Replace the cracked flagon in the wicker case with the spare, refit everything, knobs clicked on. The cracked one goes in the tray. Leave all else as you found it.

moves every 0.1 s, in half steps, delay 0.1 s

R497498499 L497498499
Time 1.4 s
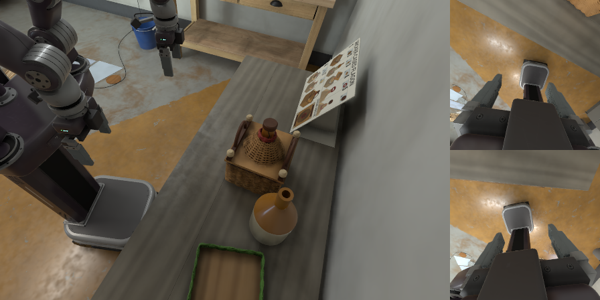C553 R423624340501600500490500400094e368524337 L459619424500600500489500401094e399529428

R497496499 L497494499
R497486499e500486500 L497486499e500486500
R498472501e500472500 L498472501e500472500
R498460501e500462500 L498460501e500462500
R497450499e496458500 L497450499e497458499
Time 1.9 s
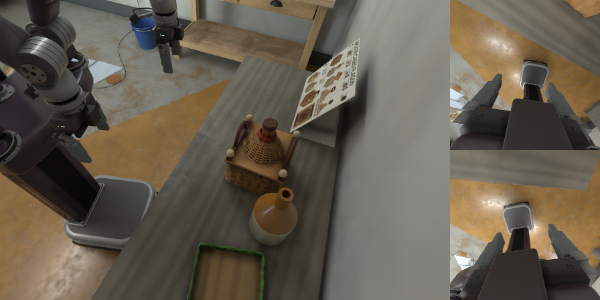C553 R423618341501600500490500400094e368519337 L459612424500600500489500401094e399524428

R497448499e494456499 L497446499e496456500
R497450499e497456499 L497448499e497454499
R497454499e500454500 L497456499e500456500
R498456501e502456499 L497458499e500458500
R498458501e500458500 L498458501e500458500
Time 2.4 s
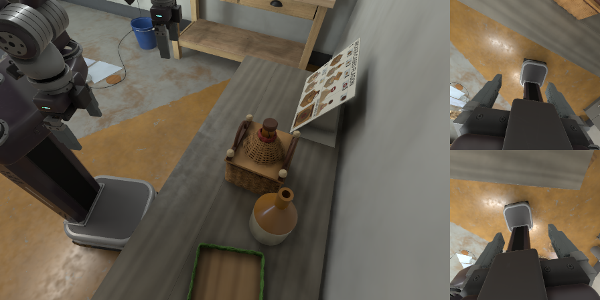C553 R423606340501600500490500400094e367507337 L459600424500600500489500401094e398512428

R498458501e500458500 L498456501e500458500
R497454499e500458500 L497454499e500456500
R497454499e500456500 L497454499e500456500
R497454499e500454500 L497454499e500456500
R497458499e503456501 L498458501e500458500
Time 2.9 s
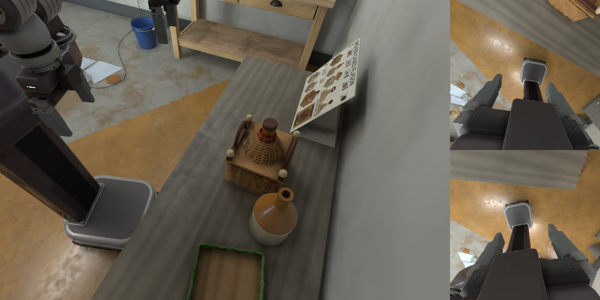C553 R423593340501600500490500400094e367495337 L459588424500600500489500401094e398500428

R498456501e500456500 L498456501e500458500
R498460501e503458501 L497460499e502458499
R497470499e507462500 L497470499e504462500
R497486499e507478500 L497484499e504478500
hold
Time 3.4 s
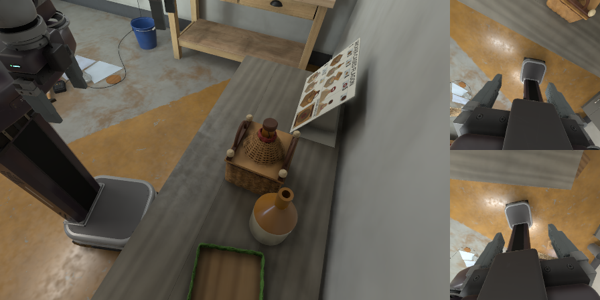C553 R423586340501600500490500400094e368486337 L459580424500600500489500401094e399490428

hold
hold
hold
hold
B505501496
B516504487
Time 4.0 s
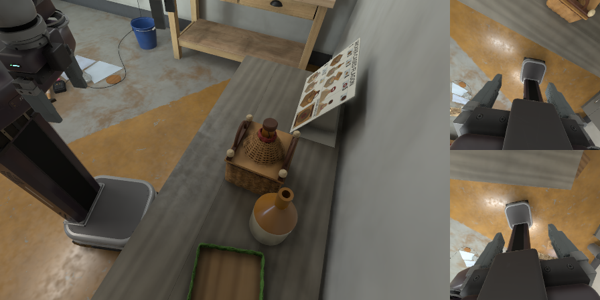C553 R423586340501600500489500401094e369486337 L460580423500600500488500401094e400490428

B530508475
B542512464
B551514457
B557514452
B557514452
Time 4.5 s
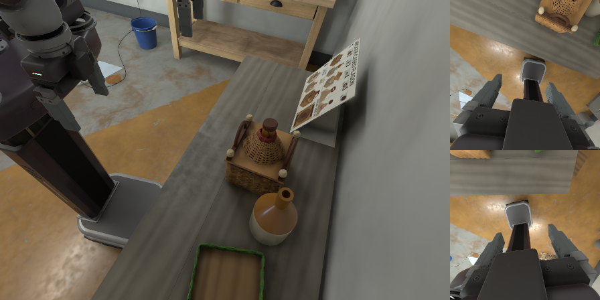C553 R441586334500600500477500403094e385486338 L488581412500600500476500403094e428491424

B554514455
B545512461
B536509469
B522506481
hold
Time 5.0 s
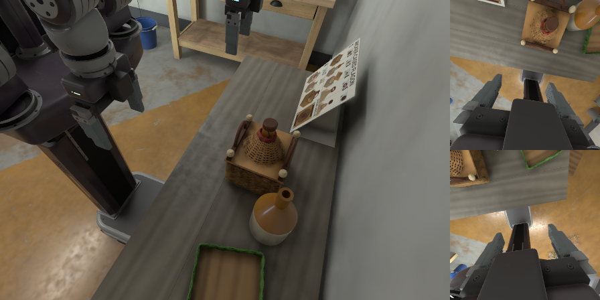C553 R456586324500600500464500407094e400486336 L513581395499600501463500407094e454490416

hold
hold
hold
hold
hold
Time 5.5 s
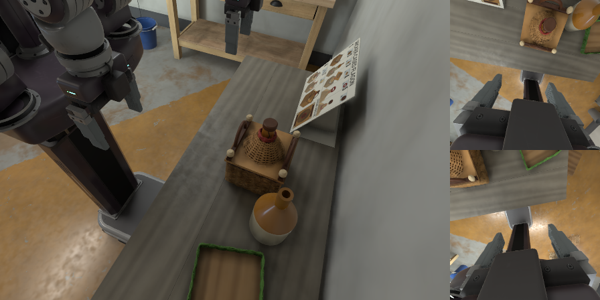C553 R454586325501600500464500407094e401486336 L511580396500600500464500407094e455490416

hold
hold
hold
R513514513500492496460 L499514503500498496460
R537534524498484489460 L507534503497498492460
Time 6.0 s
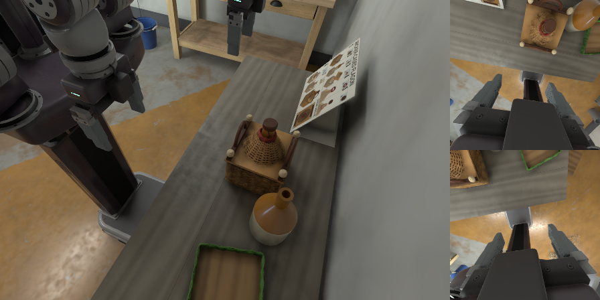C553 R456587325502600500466500406080e403486336 L512581396501600500464501407094e455491416

R556552536498478485460 L515554505494496487460
R568560544498476482484 L519566507494496483474
R570564548498474482500 L518572510493496481500
R569564549499476479500 L518572510494494480500
R569564549501478478500 L515572509494494480500
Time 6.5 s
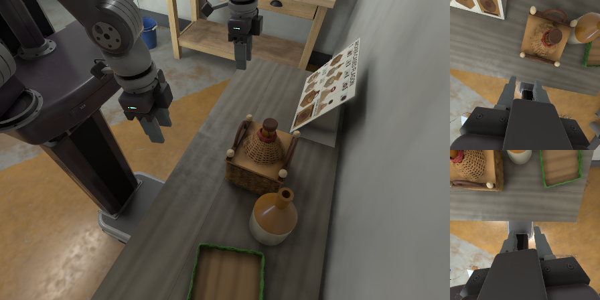C553 R476605338517598499489501401038e421492338 L518602397517598495468501405038e461494415

R569564549501478478500 L514574508494496480500
R570566551501478478500 L517574508494496480500
R571564552501480478500 L518574510493494478500
R571564552502482477500 L518574510493494478500
R571564552502482477500e570562529 L515574509494496480500
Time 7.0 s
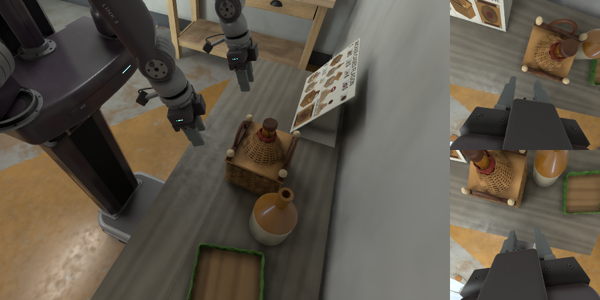C553 R493621349532595503506501400038e440506344 L523620399532594491472500404038e473504413

R569564553501484478500e568568528 L515572509494496480500
R566562553501486478500e560568531 L514566508494496480500
R554550541501488483500 L511552507497496483500
R538534530501492487500 L508534505498498489500
R517518515502496492500 L501514502498498494500
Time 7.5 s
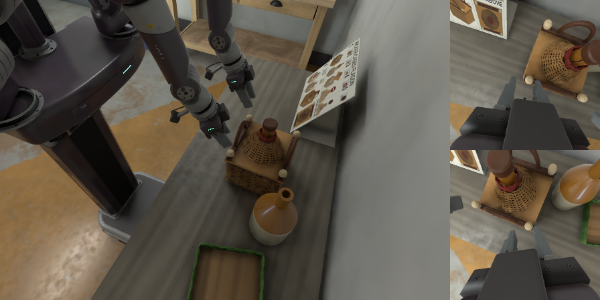C553 R510637361546589508517500402038e453522351 L527637401545588488475500403038e484518412

R503504505501498494500 L497502499
hold
hold
hold
hold
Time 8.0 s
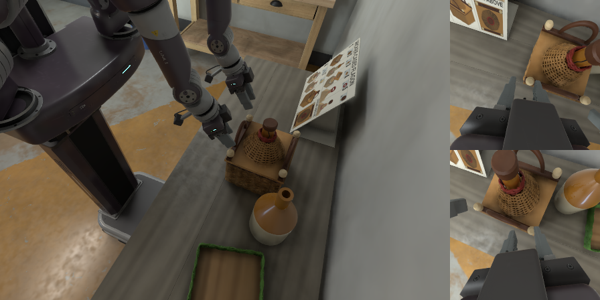C553 R510637361547588509518500402038e454523351 L527637401546588488476500403038e485519412

hold
L496496498
hold
hold
hold
R499516491500502500500 L504518483502504499500
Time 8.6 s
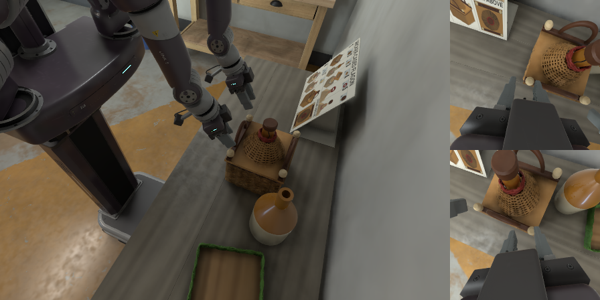C553 R510637361547588509518500402038e454523351 L527637401546588488476500403038e485519412

R502534485 L510538470502508499500
R503538486500502500500 L511544472500506500500
R502532492 L505538482500504500500
R496530498 L500534493
R496526500 L496530498
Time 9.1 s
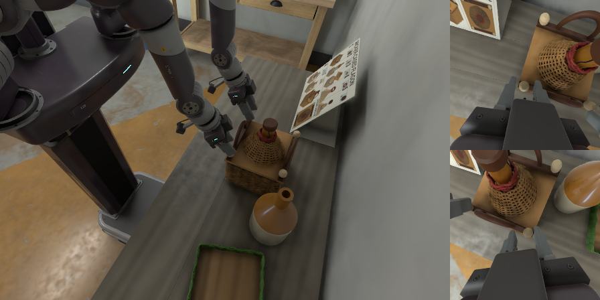C553 R511646359547588508517500401038e458530350 L529647395546588487471501404038e490529407

R496516500 L496518500
hold
hold
R497498499502500499462 L497498499500500500462
R497498499
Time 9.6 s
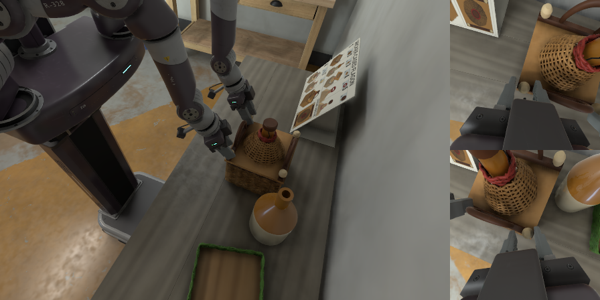C553 R511648359547588508517500401038e459532350 L529650396546588487471500404038e491531407

R497498499500500500500
L497498495
hold
L497492495
L497484495
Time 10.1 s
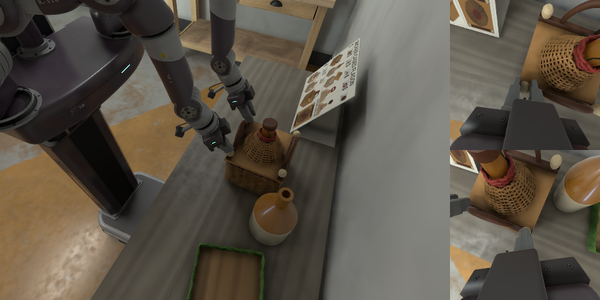C553 R510647358548588508516500401000e458531350 L529649396546588487472501404023e491531407

R502506503 L497476495
R502498503 L497470495
R502486503 L497476495
R502476503 L497490499
R498482501
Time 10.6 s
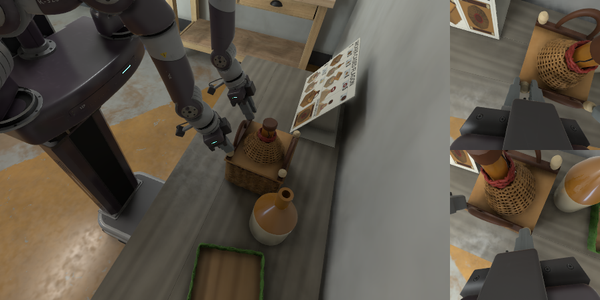C553 R511645359547588508516500401000e457529350 L529645395546588487471500404022e488526408

hold
hold
R497498499
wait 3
R496498500
hold
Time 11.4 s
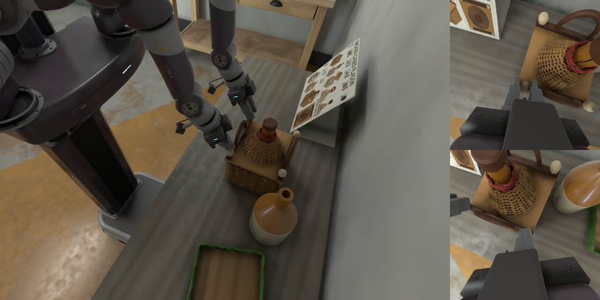C553 R511643359547588508517500401000e457528350 L529645396546588487471500404022e489526408

hold
hold
R493486497500500500538
R489474497
R486470497
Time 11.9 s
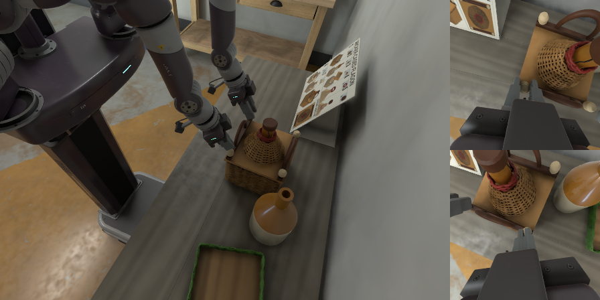C553 R509640359547588508517500401038e456526350 L529645395546588487471500404022e489526408

R489474497
R492484498
hold
hold
R507516503
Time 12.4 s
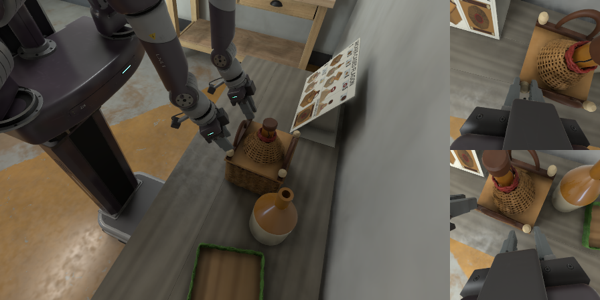C553 R508637359547588508517500401038e454523349 L529645395546588487471500404022e489527408

R511532507
R509536506
R504532502
R500530500
R497526499
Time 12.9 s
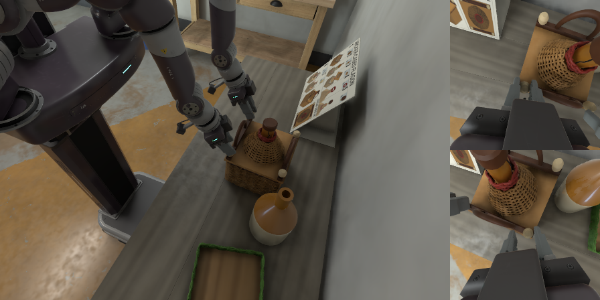C553 R511647360547588508516500401038e458531351 L529645396546588487471500404022e489526408

R497514499
hold
hold
R497498499500500500462
hold
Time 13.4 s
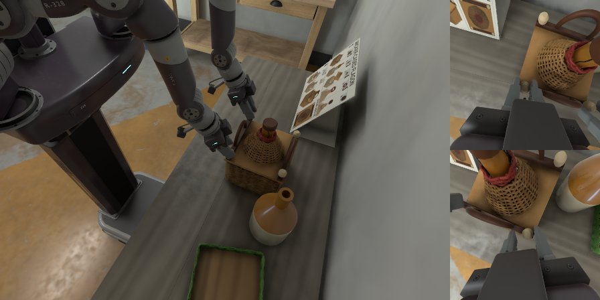C553 R511649360547588508516500401037e459533351 L529645396546588487471500404022e489526408

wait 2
R497498499
R497492499
R497484499
R497472499
R496472500
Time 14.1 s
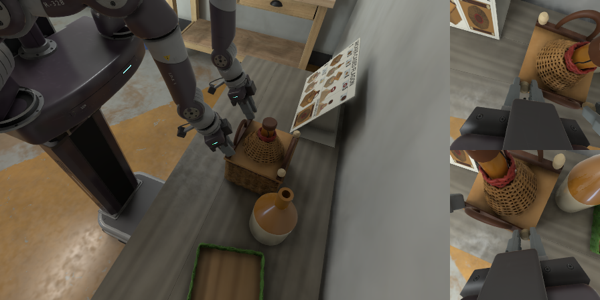C553 R511647359547588508517500401023e458530351 L529645396546588487471500404022e489526408

R497482499
hold
R499498498
hold
R498496497 L494496502
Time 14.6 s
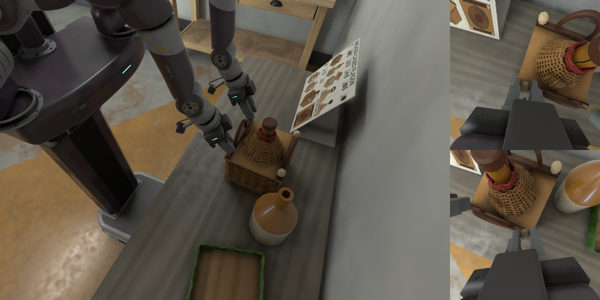C553 R511644359547588508517500401023e457528350 L529645396546588487471500404022e489527408

R503492479500504500500 L478488509
R510488456500510500500 L461482517500498500500
R515496441499514498500 L456486521500496500500
R516510435499516498500 L461500517
R515536441500514500500 L469532515500498500500
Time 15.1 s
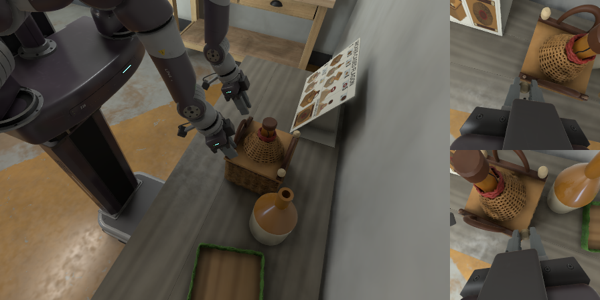C553 R514644348548588504508500400023e458529344 L521643400546588487473500404022e486524410

R513560454500510500500 L476564510
R511580465499508498500 L480586506
R506590472499506498500 L484594501
R502596480499504498500 L486598500
R499596484499504498500 L487598499
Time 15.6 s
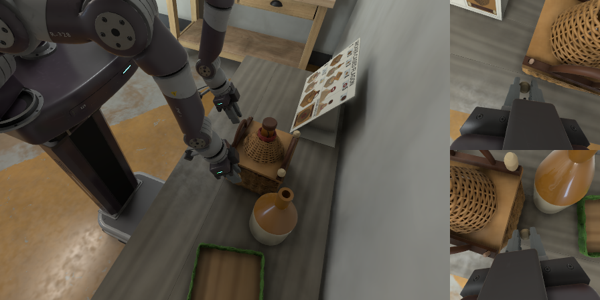C553 R517662339547588501501500400023e465549339 L517663401546588487473500404022e494546408

R499590487 L487592499499502498500
R498582489 L487584499
R498560494 L492562498
R496540498502502499500 L493542497
R497526499 L496528498
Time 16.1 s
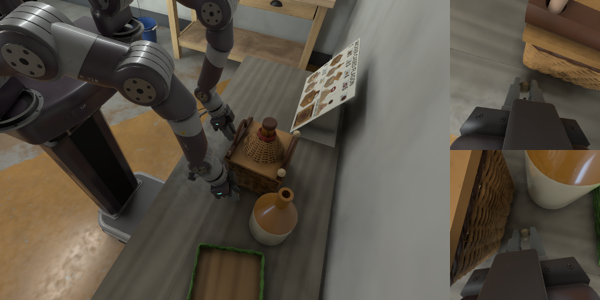C553 R517684337548588500499500400023e467567337 L515685401546588487473500404022e496566407

R497520499500500500500 L497520499
R498510501 L498510501
R498502501
L497498499
hold
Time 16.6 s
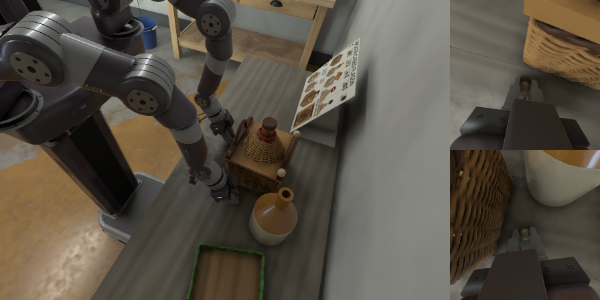C553 R517687337548588500499500400023e467570337 L515688401546588487473500404022e496569407

hold
hold
R497498499500500500516 L497498499502500499515
hold
hold
hold
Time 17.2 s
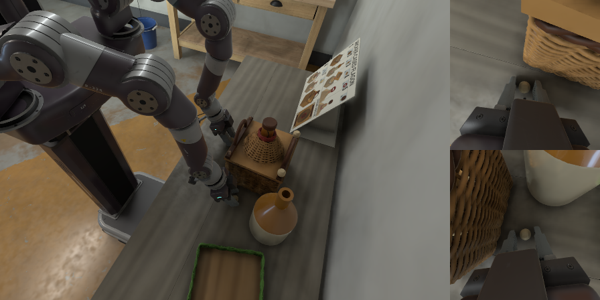C553 R517687337548588500499500400039e467570337 L515688401546588487473500404037e495570407

R500490500 L500484500
R500476500 L500458500
R498456501 L499428498
R497442499 L499404498
R502430499 L502390499
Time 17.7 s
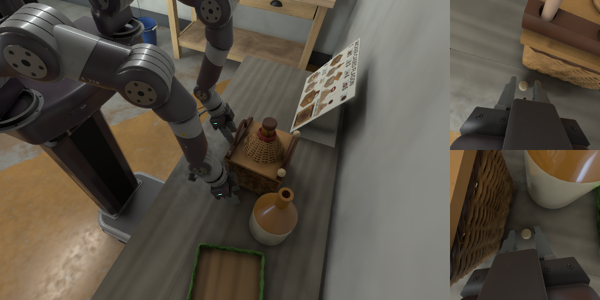C553 R517677337548588500499500400039e467562338 L515672401547588487473500404037e495556407

R504426500 L503386498
R511422503 L510386494
R518422503 L521388489501502502500
R528426503 L539394483
R536432505 L556410476498502501500
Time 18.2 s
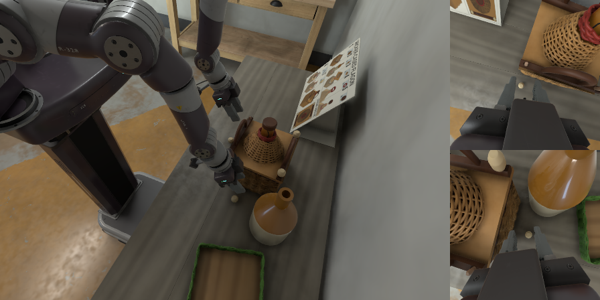C553 R523657337548588500499500400039e465545338 L521643398546588487472501404037e487526408

R548440508 L577432468498502501500
R556450510500498500500 L593460463500504500500
R566460511 L603484457
R570468510500498500500 L604504455500502500500
R566472511 L601512458499502498500
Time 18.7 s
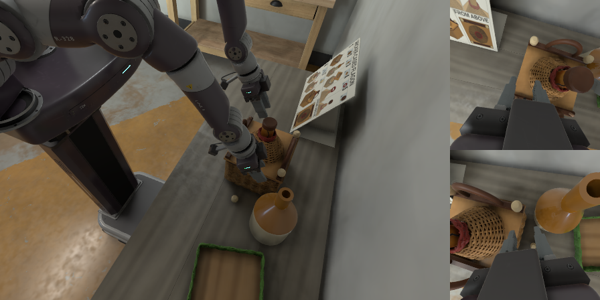C553 R538647340547588500501500400039e465542339 L544637388545588486470500405037e488524407

R560468509 L601512458499502498500
R548466508 L589506461499502498500
R529466505 L570500468
R513474501 L544496479501502497500
L518496491
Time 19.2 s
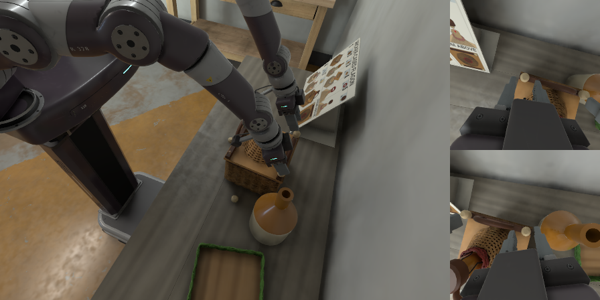C553 R549639341547588500501500400039e467545340 L565639379545588485468500405037e495537403

hold
L497498499
hold
R502508499500498500500 L503506498
R509524499 L510522496
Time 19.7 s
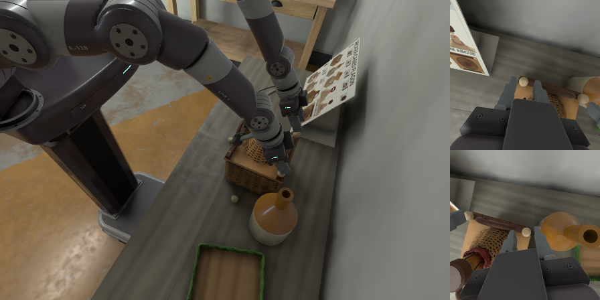C553 R549640341548588501501500400039e467545340 L566639379545588485468501405037e495538403

R511534498 L511532495
R506532498502500499500 L508532497
R500528500 L502528499
R497526499 L496526500
R496522500 L494520499
